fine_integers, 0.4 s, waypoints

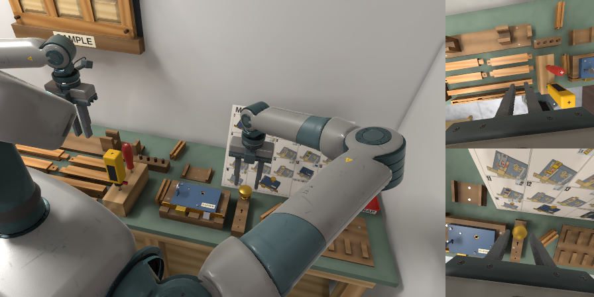R 613 -111 104, -1 0 -100, 28 -96 0, 55. L 426 386 231, -1 0 -100, 28 -96 0, 24. Base. Camera -41 -332 805, 69 34 -64, 47 -88 5
61296,-11056,10359,31094,4436,-123,5484,42563,38577,23114,31074,4439,-128,2446,0,0,0

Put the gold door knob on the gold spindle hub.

61199,-11075,6455,31090,4432,-110,5484,42564,38557,23126,31079,4435,-125,2446,2,1,-2
